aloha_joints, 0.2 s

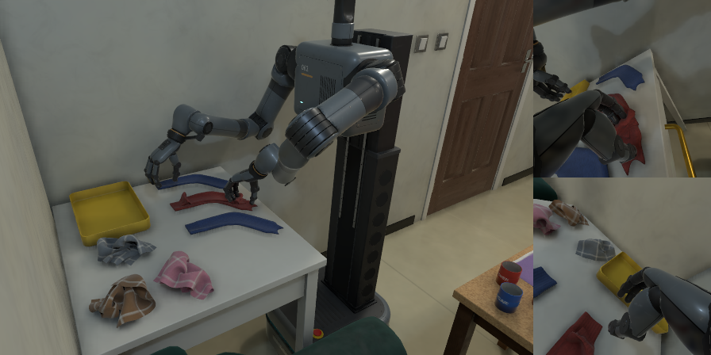R joints 9 24 -16 112 16 -76 18, 567 -217 886, 1 0 -100, 99 15 1, 44, tips 17 16 124, 26 76 124, 6 77 124, -15 77 121. L joints 76 31 -120 116 -2 -41 95, 337 -109 806, 4 -5 -100, -50 87 -7, 49, tips 17 -14 124, 27 -79 125, 6 -80 125, -16 -80 121. Torso joints 686. Base. Camera 859 927 1477, -45 -77 -46, -86 51 0
[1.327, 0.542, -2.098, 2.027, -0.043, -0.722, 1.666, 0.51, 0.017, -0.014, 0.124, 0.027, -0.079, 0.125, 0.006, -0.080, 0.125, -0.016, -0.080, 0.121, 0.150, 0.419, -0.281, 1.958, 0.275, -1.323, 0.314, 0.46, 0.017, 0.016, 0.124, 0.026, 0.076, 0.124, 0.006, 0.077, 0.124, -0.015, 0.077, 0.121, 0.686, 0.000, 0.000, 0.000]

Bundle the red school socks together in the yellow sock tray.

[1.315, 0.538, -2.098, 2.014, -0.052, -0.718, 1.665, 0.52, 0.017, -0.014, 0.124, 0.026, -0.080, 0.125, 0.006, -0.080, 0.125, -0.015, -0.080, 0.121, 0.150, 0.419, -0.281, 1.958, 0.275, -1.322, 0.314, 0.46, 0.017, 0.016, 0.123, 0.026, 0.076, 0.124, 0.006, 0.078, 0.124, -0.015, 0.077, 0.121, 0.686, 0.000, 0.000, 0.000]
